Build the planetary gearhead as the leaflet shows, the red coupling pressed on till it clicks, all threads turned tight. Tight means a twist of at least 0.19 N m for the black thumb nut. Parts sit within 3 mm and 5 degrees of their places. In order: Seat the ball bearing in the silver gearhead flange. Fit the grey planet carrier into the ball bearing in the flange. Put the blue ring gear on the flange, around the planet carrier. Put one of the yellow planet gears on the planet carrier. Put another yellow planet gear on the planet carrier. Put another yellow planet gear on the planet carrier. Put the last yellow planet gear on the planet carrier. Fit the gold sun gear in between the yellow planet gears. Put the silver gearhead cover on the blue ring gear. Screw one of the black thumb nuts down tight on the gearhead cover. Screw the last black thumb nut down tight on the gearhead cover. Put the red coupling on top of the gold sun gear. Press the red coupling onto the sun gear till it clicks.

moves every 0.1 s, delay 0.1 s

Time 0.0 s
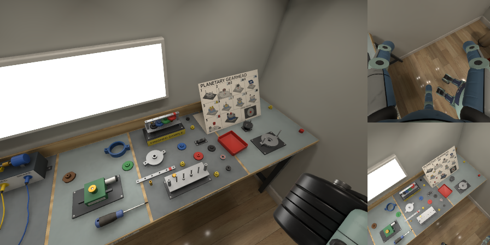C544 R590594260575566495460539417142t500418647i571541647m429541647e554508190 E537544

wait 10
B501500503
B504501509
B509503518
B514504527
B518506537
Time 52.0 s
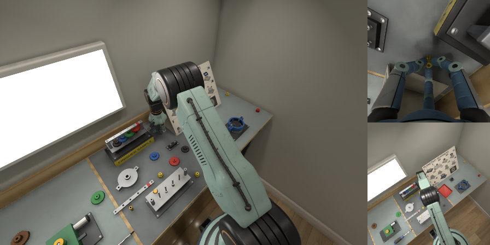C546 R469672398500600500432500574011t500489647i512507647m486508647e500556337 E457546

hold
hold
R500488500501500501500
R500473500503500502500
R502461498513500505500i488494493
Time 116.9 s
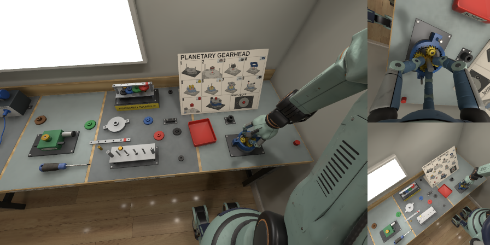C558 R574652327485598509506492599019t500482647i515509646m485509646e565515282 E494558

R495462500501498498500t500494500i506503501m494504501
R478463504504492492500t500482500i516509501m484509501
R458468508508486486500t500471500i525514500m475515500
R447480509514482487500t500466500i530517500m470517500
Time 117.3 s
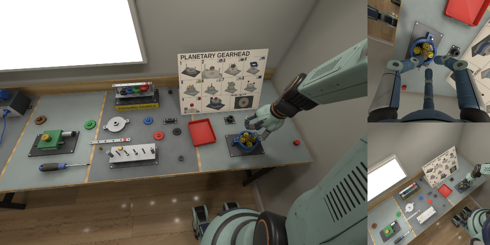C558 R570636328490599511500489599033t500475647i521512647m479512647e558508267 E494558

R445490509519480491500
R444495510520482498500
R442497510519486504500i505503499m495503499
R441498510515490508500
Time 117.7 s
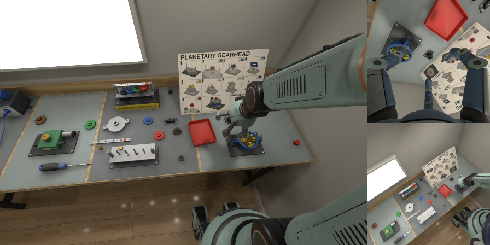C558 R547630333498594535471466589098t500442647i549528647m451528647e553505255 E494558

R439498511512492510500
R438499511513491510500
R437499510515489509500
R439499510512486506500
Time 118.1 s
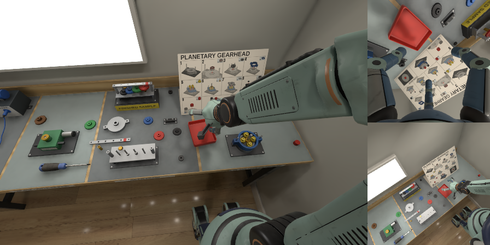C558 R522629338481583552464444575101t500441647i551529647m449529646e551505259 E494558

R444498510508484502500
R456499509505487500500
R469500507502492500500
R484500504500496500500
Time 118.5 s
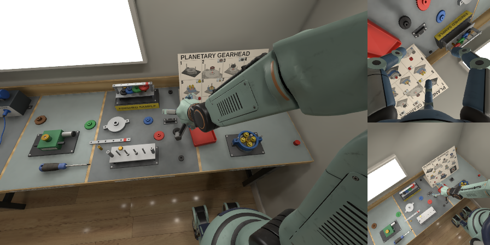C558 R498627342466574557453434558101t500441647i551529647m449529646e545508266 E494558

hold
hold
hold
hold
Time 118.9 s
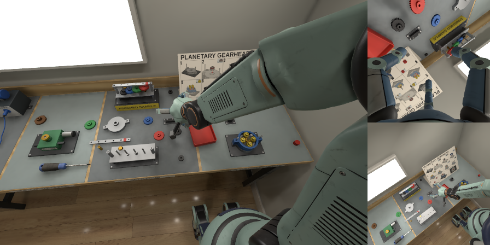C558 R494627343464574556451434556102t500441647i551529647m449529646e544509268 E494558

hold
B501503500
B502509500
B504515500
B506520500
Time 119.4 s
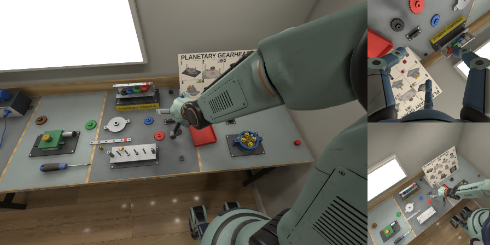C558 R494627343464574556451434556102t500441647i551529647m449529646e543509268 E494558

B507525500
B508529500
B509532499
B510534499
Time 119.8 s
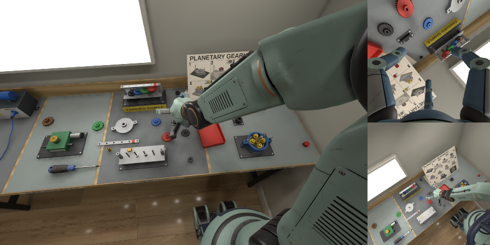C558 R494627343464574556451434556102t500441647i551529647m449529646e543509268 E494558

B510535500
B510534500
B509533500
R500500500 B508531500
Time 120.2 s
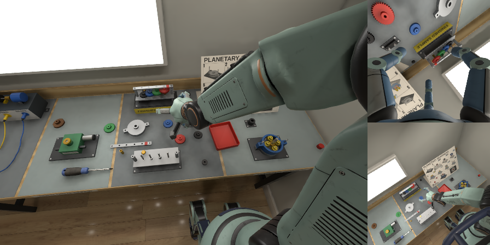C558 R494627343464575556451434556102t500441647i551529647m449529646e544509268 E494558

B508528500
B507523499
B505518499
B504513500
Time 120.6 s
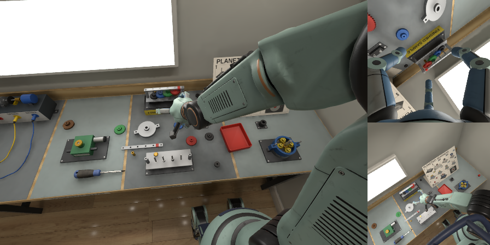C558 R494628343464575556451434556102t500441647i551529647m449529646e544509268 E494558

B502507500
hold
hold
hold
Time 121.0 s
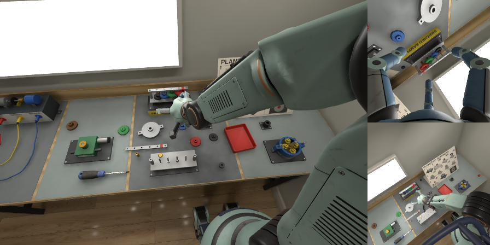C558 R494628343464575556451434556102t500441647i551529647m449529646e544509268 E494558

hold
hold
R490507501499501502500
R480515502496502505500
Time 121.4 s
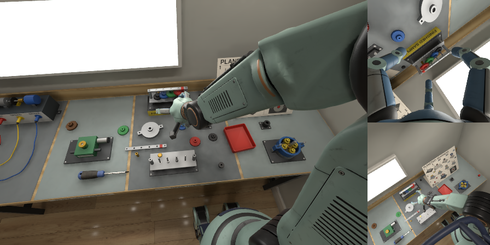C558 R494628343464574556451434556102t500441647i551529647m449529646e544509268 E494558

R470523504490505505500
R463527506484506502500
R463527505478504497500
R467524505474503491500
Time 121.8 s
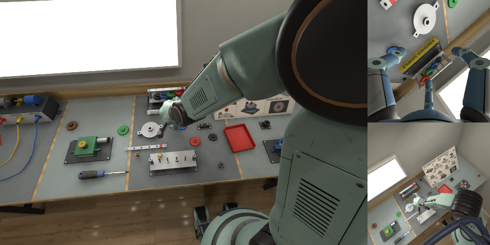C558 R482637345464580547458441569102t500441647i551529647m449529646e535514278 E494558

R471521504474505487500
R473521504476507486500
R473526504479509484500
R475529503484510483500
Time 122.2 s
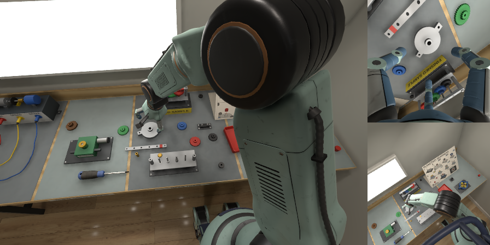C558 R469648346482597515458478588102t500441647i551529647m449529646e522526290 E494558

R483526502491507488500
R492519501497504495500
R498511500
R499507500
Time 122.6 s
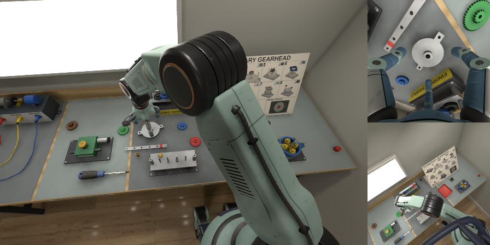C558 R462658347501600500466500594102t500441647i551529647m449529646e510541298 E494558

R499503500500500500500
R500501500
hold
hold
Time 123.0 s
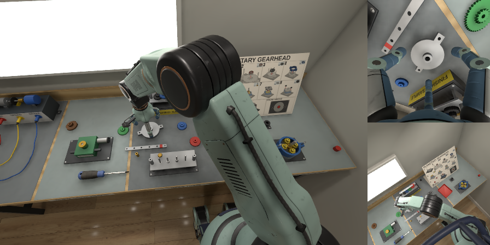C558 R461660347501600500466500594102t500441647i551529647m449529646e509543299 E494558

hold
R501507500
R503514499499500501500
R502517500
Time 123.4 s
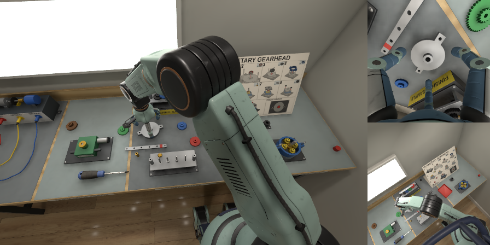C558 R462662347501600500466500594102t500441647i551529647m449529646e508543299 E494558

R501517500
R500516500
R500514500
R500508500
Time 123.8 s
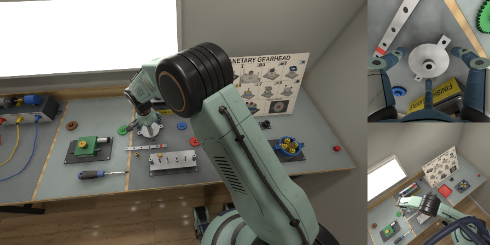C558 R462670346500600499466501594102t500441647i551529647m449529646e507547301 E494558

hold
hold
Rt500507500i495498500m505497500
hold
Ri495497500m505497500
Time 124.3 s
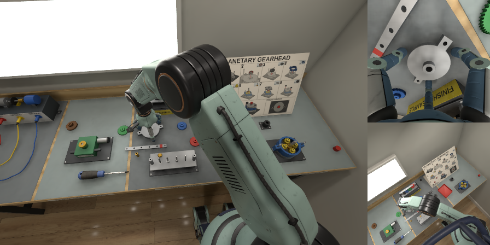C558 R462671346500600499466500594096t500445647i549528647m451528646e507548302 E494558

Rt500501500i496497500m505497500
Ri496497500m505497500
Rt500496500i496497500m505497500
Rt500502500i493496500m506496500
Rt500512499i482490498m517490498
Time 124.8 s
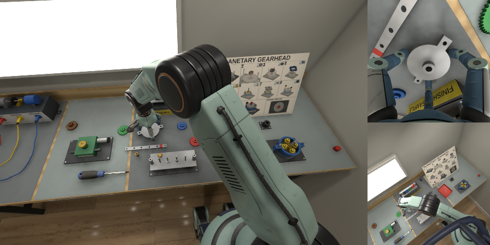C558 R462671346500600499466500594088t500446647i545526647m456525646e507548302 E494558

Rt500522497i472485493m528485493
Rt500522497i470484492m530484492
Rm528485492
R500500500i472483492
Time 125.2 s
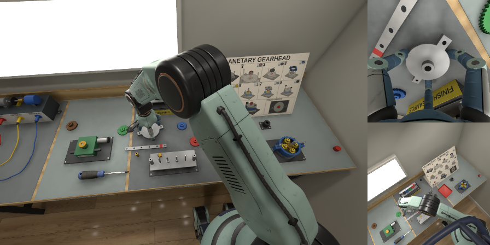C558 R462671346500600499466500594083t500448647i542525647m458523646e507548302 E494558

hold
hold
R500486500501500500500
R502471500503501503500
R506460499509501512500
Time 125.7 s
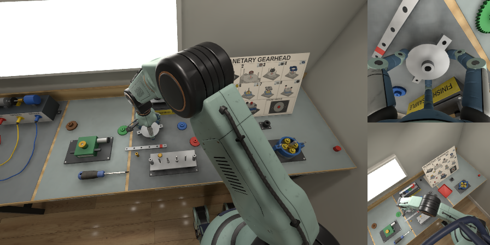C558 R462667346499600501467499594083t500448647i543524646m459523646e507547301 E494558

R513456498515501521500
R521460497521501523500
R528467497526502520500
R537476497528504516500
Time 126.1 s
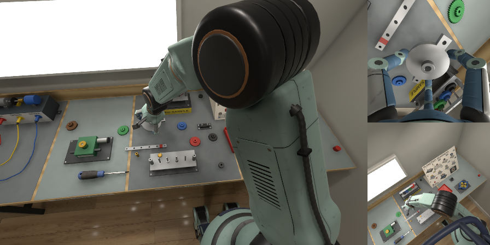C558 R468650346471592527473465590083t500448647i543524646m459523646e521527291 E494558

R547483497526505513500i473482492
R556490497518505505500
R560496498508505497500
R560499499503505493500
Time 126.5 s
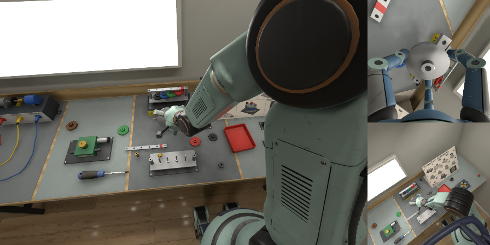C558 R490643346462574556486436575083t500448647i543524646m459523646e533518283 E494558

R561500499500506491500
R561500499497506490500
R562499499495506489500
R562499500494507489500
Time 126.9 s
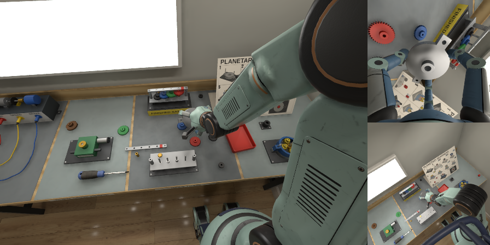C558 R517643345476578558483438577083t500448647i543524646m459523646e543514279 E494558

R561499500494507489500
R561499499495506489500
R563499498495506490500
R562499496496506491500
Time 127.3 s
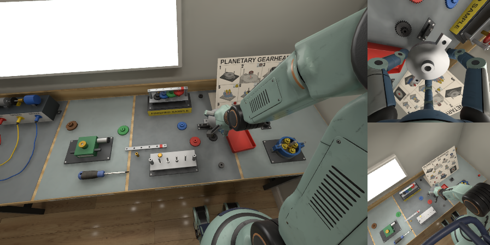C558 R544642344494585552482447583083t500448647i543524646m459523646e551511274 E494558

R563499494496506490500
R563499491495506490500
R562499489495506491500
R562499486494506492500
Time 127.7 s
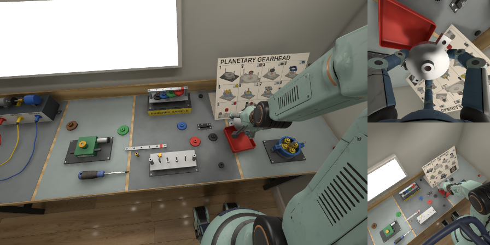C558 R570642340509588547482455587083t500448647i543524646m459523646e556510272 E494558

R563498482491506493500
R562498479483505497500
R561498477475504502500
R561498475473503510500
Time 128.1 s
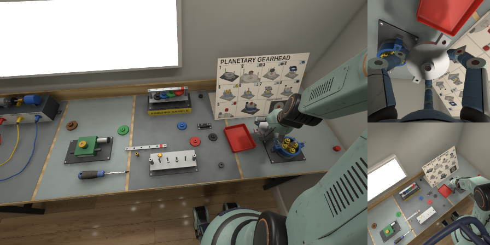C558 R596642331517594528486474596083t500448647i543524646m459523646e562509272 E494558

R557499475477503515500
R540501482487502511500
R523503489494501505500t500522496m526484492
R512502494
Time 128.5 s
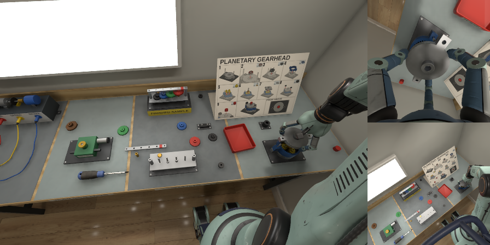C558 R615642321501600502491498600083t500448647i543524646m459523646e574514277 E494558

R508501498498500500500
R504501499
hold
hold
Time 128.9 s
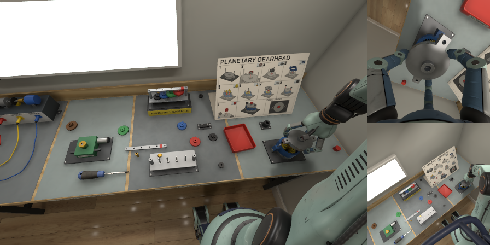C558 R618643320500600499491501600083t500447646i543524646m459523646e577516279 E494558

hold
hold
hold
R499501501501499501500
R499503502502498501500
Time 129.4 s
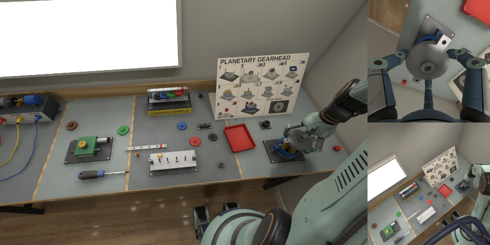C558 R618643320500600500491500600083t500447646i543524646m459523646e577516279 E494558

R500504502502499501500
R500505501t500522497i473482492m526485493
R500505500
R499505500
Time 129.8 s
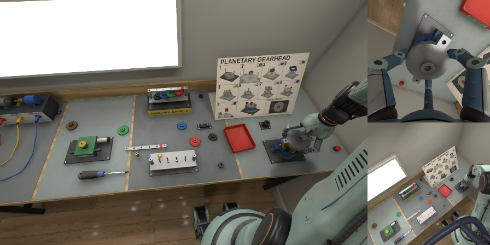C558 R618645321499600502490498599083t500447646i543524646m459523646e578516280 E494558

R499505500
R500504500
R500504500
R500505500
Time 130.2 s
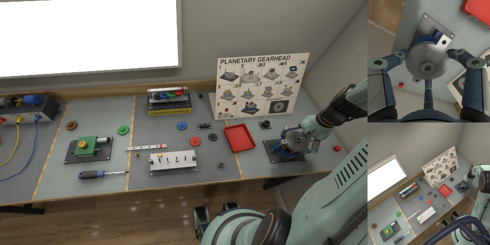C558 R618647321499600502490498599083t500447646i543523646m459523646e579517281 E494558

R500505500
R500504500
R500505499
R500505499
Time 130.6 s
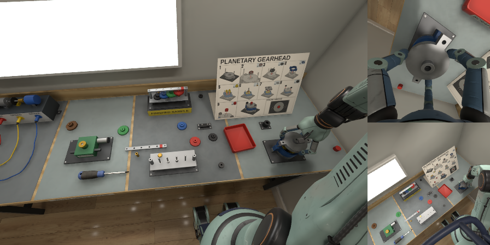C558 R618650321499600502490498599083t500447646i543523646m459523646e580518282 E494558

R500505500
R500506500
R500497499
R500494499
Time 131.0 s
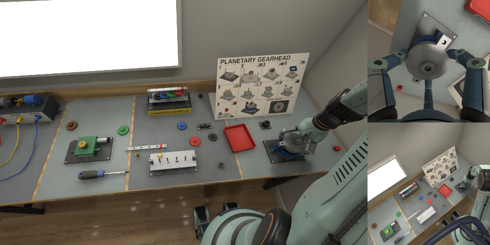C558 R618652321499600502490498599083t500448646i543524646m459523646e581519283 E494558

Ri474481493m526484493
hold
hold
hold
R500495500
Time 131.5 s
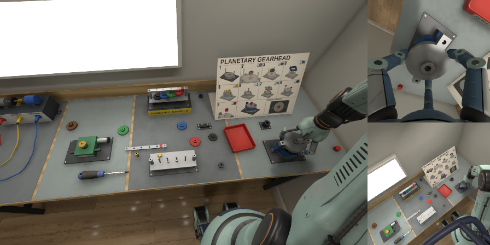C558 R618650321499600502490498599083t500448646i543524646m459522646e581519283 E494558

R500490499
R500488499
R500489500
R500493501
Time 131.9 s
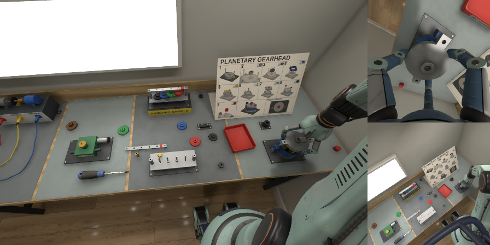C558 R618647321499600502490498599083t500447646i543523646m459522646e580517281 E494558

hold
hold
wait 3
R500501500499500501500i473481492m524485493
R499502501
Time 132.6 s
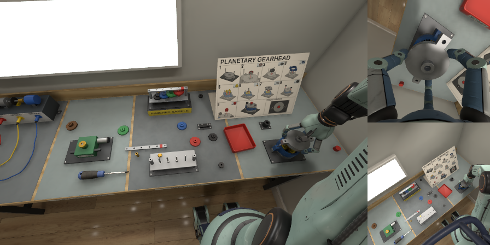C558 R618646321498600502490498599083t500447646i543523646m459522646e579517280 E494558

R500504501
R500504500
R500504500
R500505500
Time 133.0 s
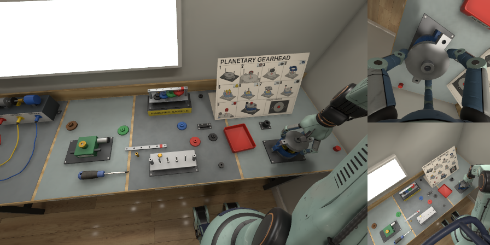C558 R618647321498600501490499599083t500447646i543523646m459522646e580518281 E494558

R500505500
R500505500
R500505500
R500505500
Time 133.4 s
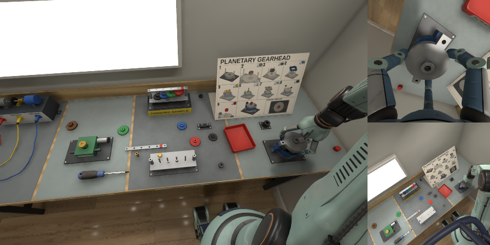C558 R618650321498600501490499599083t500447646i543523646m459522646e581519283 E494558

R500505500
R500499500
hold
hold
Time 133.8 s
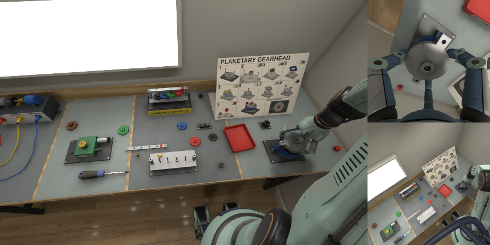C558 R618650321498600501490499599082t500447646i543522646m460522646e581519283 E494558

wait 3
Rt501523497m522485494
R500498500
R500494500
R500490500
R500489500
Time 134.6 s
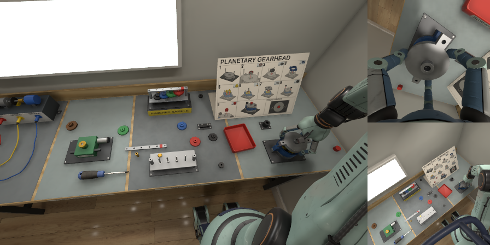C558 R618649321498600501490499599082t500447647i543523646m460522646e581518282 E494558

R500491500
R500494500
R500498500
hold
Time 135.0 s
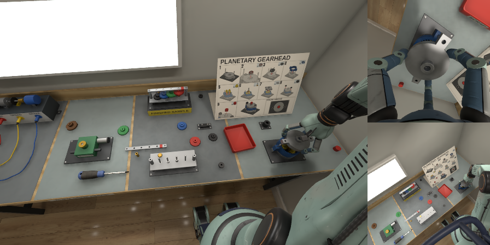C558 R618646321498600501490499599082t500447647i543523646m460522646e579517280 E494558

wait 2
R500500500
R500502500499500500500
R501504500
R501505500499501500500
